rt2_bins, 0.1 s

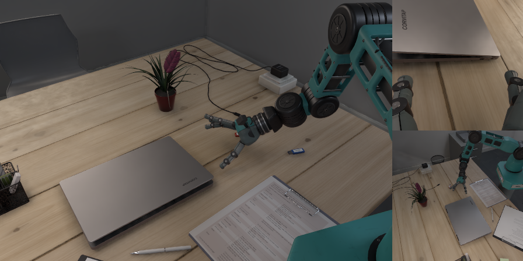R 520 177 65, 18 85 -49, 90 7 44, 106, tips 0 -62 122, 19 85 109, 0 62 123, -19 85 109. Camera -127 442 676, 74 -23 -63, -29 -96 1

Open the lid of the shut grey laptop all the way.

0 127 128 127 128 130 126 8 128 131 128 128 128 128 128 125 128 128 128 128
